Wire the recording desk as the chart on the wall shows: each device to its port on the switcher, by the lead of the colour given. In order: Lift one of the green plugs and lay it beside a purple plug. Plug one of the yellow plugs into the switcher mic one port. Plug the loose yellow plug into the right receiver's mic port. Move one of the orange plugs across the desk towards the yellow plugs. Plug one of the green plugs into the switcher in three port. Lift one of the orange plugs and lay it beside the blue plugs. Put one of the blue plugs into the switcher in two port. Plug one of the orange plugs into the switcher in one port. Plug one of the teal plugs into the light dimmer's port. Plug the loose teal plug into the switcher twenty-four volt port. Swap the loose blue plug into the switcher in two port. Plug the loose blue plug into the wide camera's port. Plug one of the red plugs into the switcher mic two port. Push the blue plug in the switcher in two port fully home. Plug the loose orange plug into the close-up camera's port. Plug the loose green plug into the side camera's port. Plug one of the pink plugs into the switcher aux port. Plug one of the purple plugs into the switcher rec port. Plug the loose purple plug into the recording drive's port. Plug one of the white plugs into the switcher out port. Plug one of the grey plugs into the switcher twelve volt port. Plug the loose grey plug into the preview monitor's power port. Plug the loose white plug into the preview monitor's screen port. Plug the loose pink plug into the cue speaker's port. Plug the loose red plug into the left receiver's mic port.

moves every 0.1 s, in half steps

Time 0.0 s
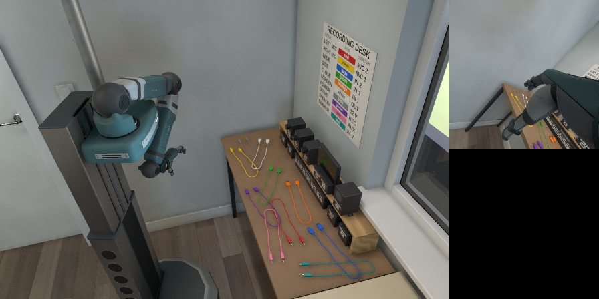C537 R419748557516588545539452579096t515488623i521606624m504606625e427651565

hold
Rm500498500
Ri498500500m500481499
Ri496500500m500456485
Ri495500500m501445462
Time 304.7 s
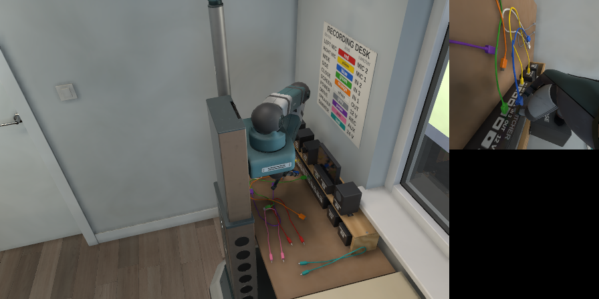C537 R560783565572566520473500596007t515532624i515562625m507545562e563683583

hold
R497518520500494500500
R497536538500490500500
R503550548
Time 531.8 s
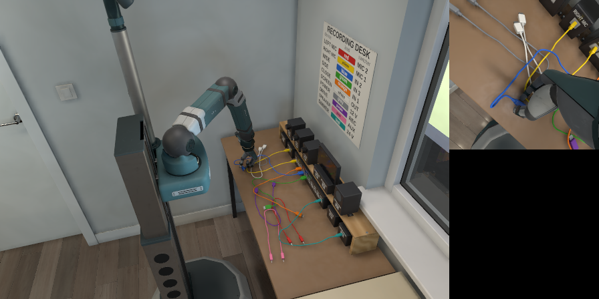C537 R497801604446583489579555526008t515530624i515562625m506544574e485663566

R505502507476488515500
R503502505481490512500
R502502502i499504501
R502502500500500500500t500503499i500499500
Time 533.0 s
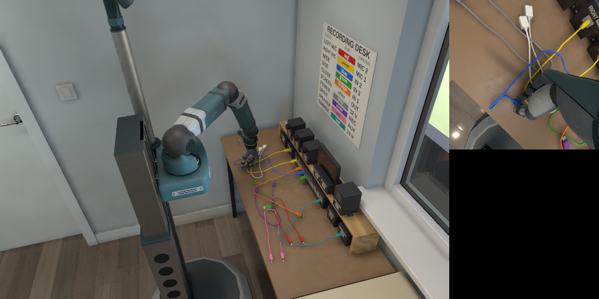C537 R498801604442578478574563524003t515532624i516556624m507544568e485667567

R495502497507506495500t500503499m500500499
R493504496507504495500t500501500i499503501m500500501
R493504496510504494500m500500502
R495502497507504495500t501501500m500499503
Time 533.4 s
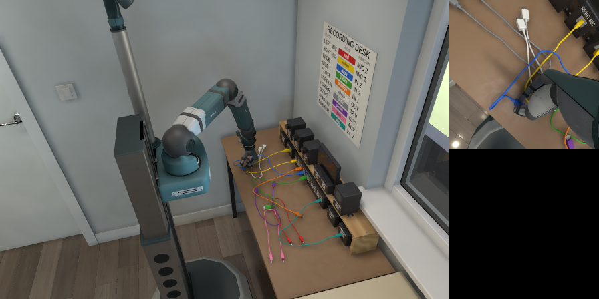C537 R497802604443580483577559525005t515531624i516558625m507544567e485664566

Ri500502500
Rm500500502
R498504500t501501499m500500502
R496504499507502495500t501501500m500500501
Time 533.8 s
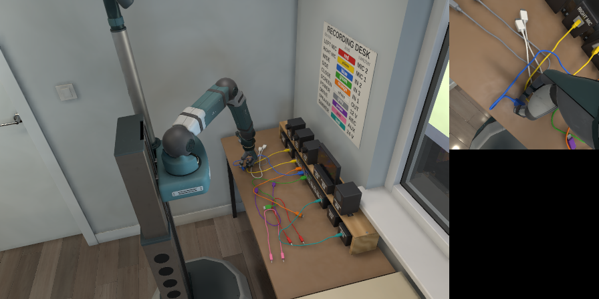C537 R497802604444582485578558525006t515531624i516560625m507544571e485663566

R495504497519508490500t500501500i500499500m500500499
R491502494525512487500t500499500i500501500
R490502491528514486500
R492502492523512489500
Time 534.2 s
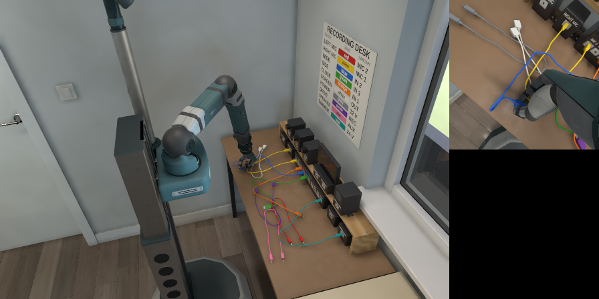C537 R496802603451587502584547528008t514529625i516560624m507544570e484660566

R495502497513506495500
Ri499502500
Ri499502501
R498504498507502497500t501500500i499503501
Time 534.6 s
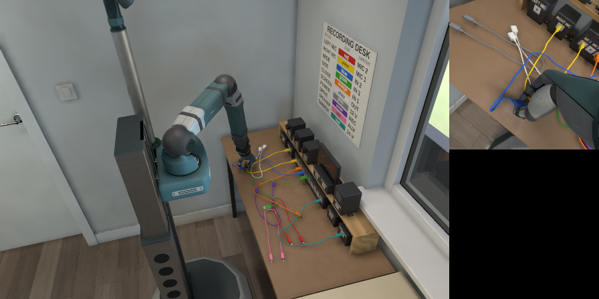C537 R496802603453588508586543528009t514528624i516560624m507544570e484659566

R495504495516506493500
R493504494523508489500t501500500
R491506494527508488500i500502500
R493504494523508491500
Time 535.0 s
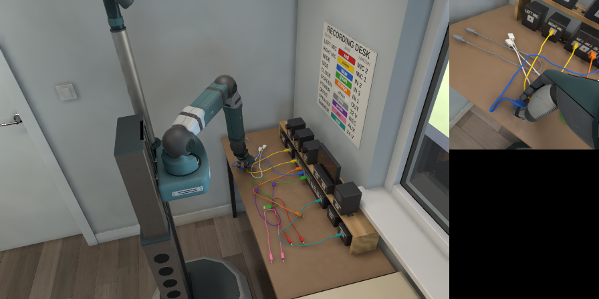C537 R495802603460588524590533530011t515527625i516561625m507544570e484660566

hold
hold
Rt500502500i499502501
R496504499507500497500
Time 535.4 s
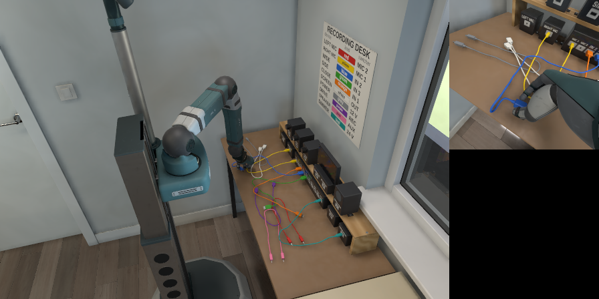C537 R495802602462588529591530529011t515527625i516562625m507544570e484661566

R493506496516504493500
R493506496518504492500
R494506499511502496500
hold
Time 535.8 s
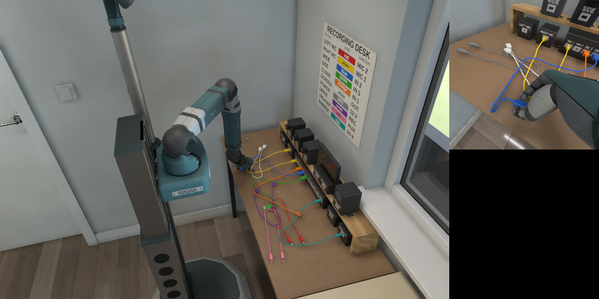C537 R494802602466586538592523530011t515528625i515562625m507544570e484664567

hold
R494508499511502496500t500502499i500501500
R491508496520504492500
R491508496516502493500
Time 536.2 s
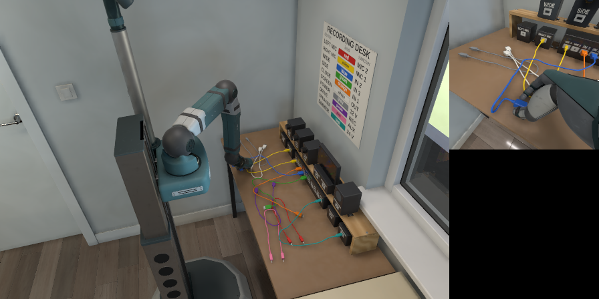C537 R494803602469584545594518530010t515528624i516563625m507544570e484667567

R494506499
R496506501502500500500
R496506501502500500500t500502500m499500505
R494506499509500496500t500506499i500497499m499500503
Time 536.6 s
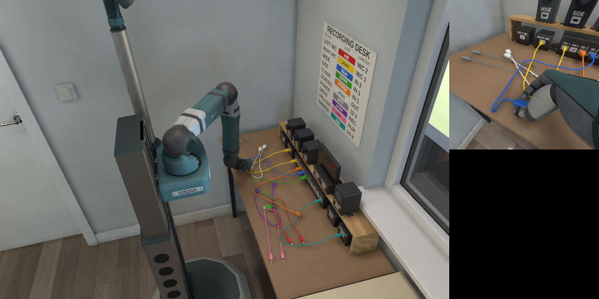C537 R494803602471583548594515531010t515528624i516563625m507543571e484669567

R491508496517498489500t501509498i501493498m500500499
R489510495522498486500t501510498i501491498
R489508495522498486500i501492498m500500497
R492506498514498491500m500500497
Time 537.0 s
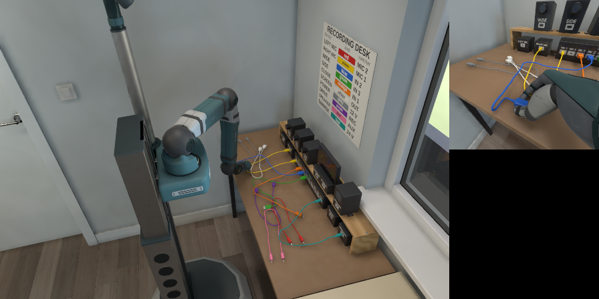C537 R493803601477578559594503533007t516531624i516562625m506544570e484676568

Rt500506498i500494498m500500497
Rt499503499i500496499m500500497
Rt498501499i500497499m500500497
Rt499502500m500501498
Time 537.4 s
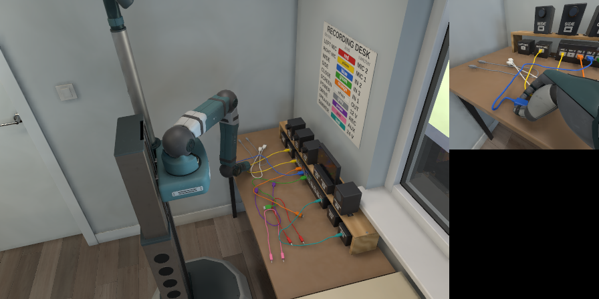C537 R492803601478577560594500534008t516531624i515563625m506544566e483678568

Rt499503499i501496499
Rt499506499i501493499
Ri501492498m500500499
Rm500500498
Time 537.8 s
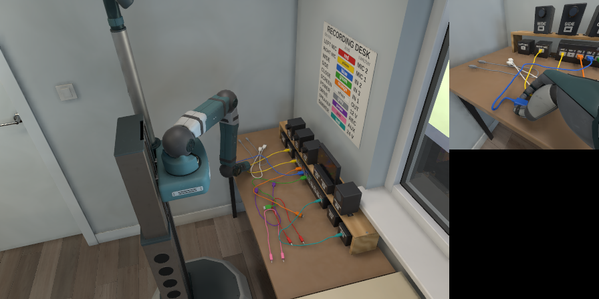C537 R492803601478577560594500534008t516531624i516563625m506544565e483678568

Ri501493498
Rt499504499i501495499
Rt498503499
Rt498502499i500496499m500500501
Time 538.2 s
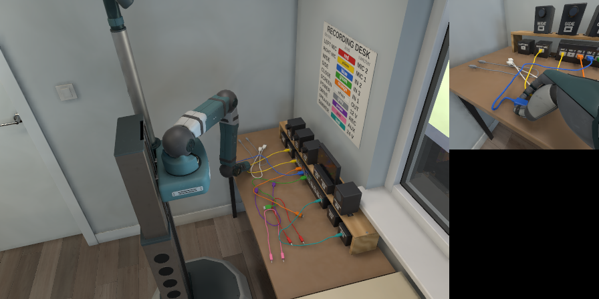C537 R492803601478577560594500534008t516531624i516563625m507544563e483678568

R500504500i500496499m500500502
R500504500496496499500m500500503
R500504502485488494500
R499502504476482490500
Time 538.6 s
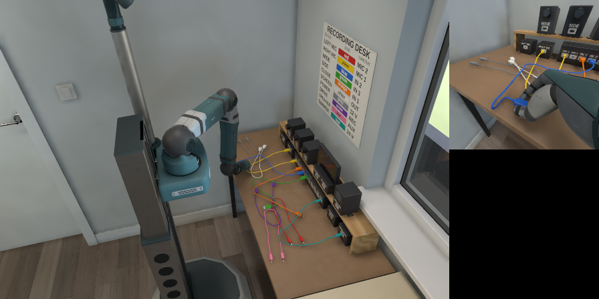C537 R492803601478581554592500538008t517530624i516562625m507544566e483676568

R499502506472476487500
R499502506473474485500
R499502506475474486500t496504499
R499504506476474486500
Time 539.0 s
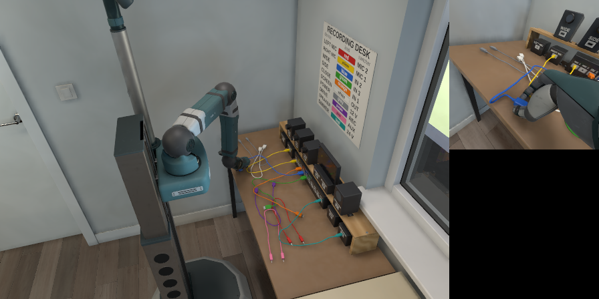C537 R492803602478592534584500554008t517530624i516562625m507544566e483669568

R497504505479472485500
R497504503479470485500
R497504505481470483500
R497504503481470483500
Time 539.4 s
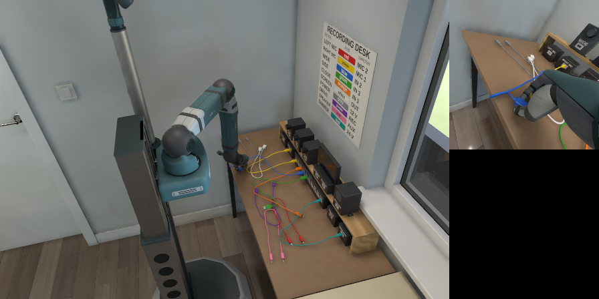C537 R492803602484597516571500570008t517530624i515562625m507544566e482665568

R497504503483468484500
R497504503486468482500
R495504503488468483500t500504499
R495504503489470483500
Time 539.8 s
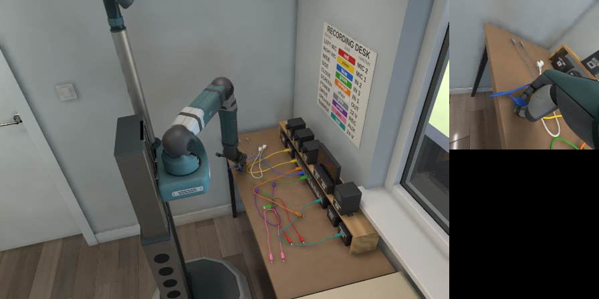C537 R492803602494600503554500584008t515530624i515562625m507544566e480663569

R493504503490470481500
R493504503490468481500
R493504503490468481500
R493506503492468480500
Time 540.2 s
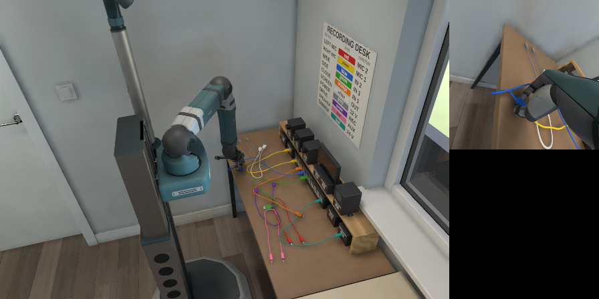C537 R492803602508600497534500594008t516531624i515562625m507544566e479662569

R493506503494468480500
R494506501494470480500
R494506501495470478500
R494506501497468477500
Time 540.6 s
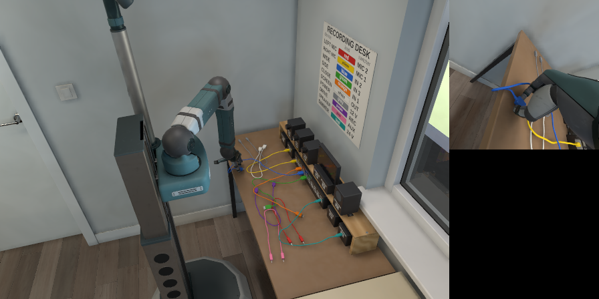C537 R491803603524597497513500599008t517531623i515562625m507544566e477663570

R494506501497470477500
R495508503500470475500
R495508503500470475500
R493508503502472474500
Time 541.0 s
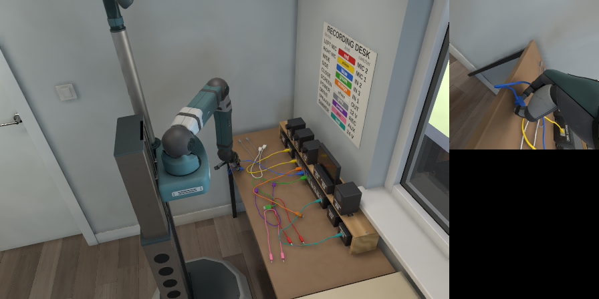C537 R491803603541591503491501600008t516531623i515562625m507544566e475665571

R493508503504472474500
R495508503504474472500
R495508503507474471500
R493508503509476471500
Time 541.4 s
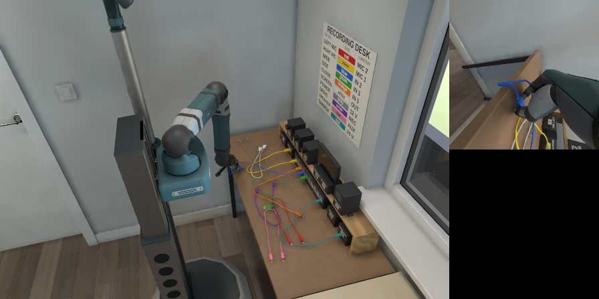C537 R491803604556581515473500596008t515531623i515562625m507544566e474669572

R493508503511476470500
R493508503512478468500
R494508501511480470500
R496508499510484474500
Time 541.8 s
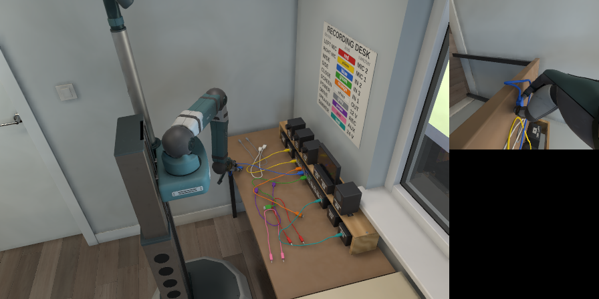C537 R490804604568568529461500592008t515531623i515562625m507544566e472677573

R498506500507492485500
R498504502
hold
hold
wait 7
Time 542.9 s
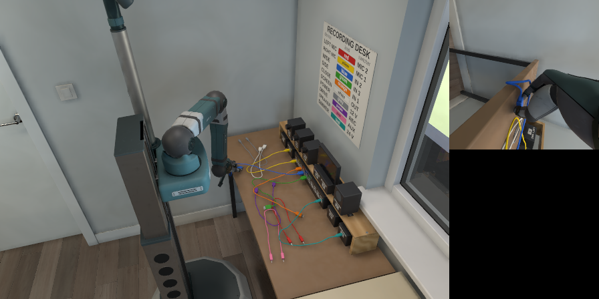C537 R490804604571562533458500591008t515531623i515562625m507544566e472681573

R498500502t501508498i501493498
R496486501500498500500t502514496i502487496
R494466501t502517495i503484494m500500499
R494444501t501513497i502487496m500500498
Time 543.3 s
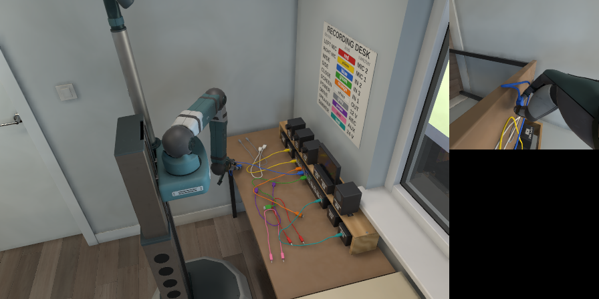C537 R489801604571562534457500590006t515532623i516561625m507544566e471677574

R496430501t501514496m500501497
R502426502i502486495
R509426506t502517495i503484495
R516428512500502498500
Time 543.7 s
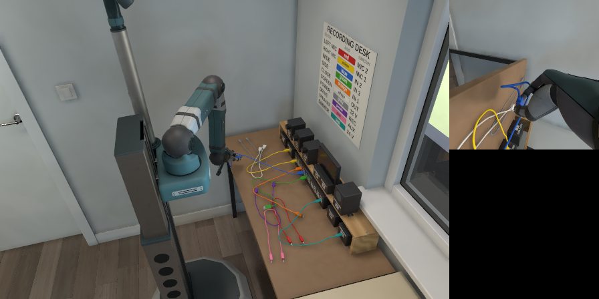C537 R490784605571562534457500590007t515532624i516561625m507545563e471662573

R519432515
R518446512500502500500i502483494
R514460509500502500500
R509478506
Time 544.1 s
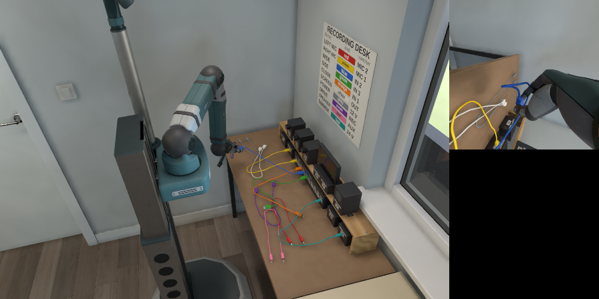C537 R493773608572562533458500591006t515532624i515561625m507545563e471650570

R503492503
hold
hold
hold
R504496501495506511500
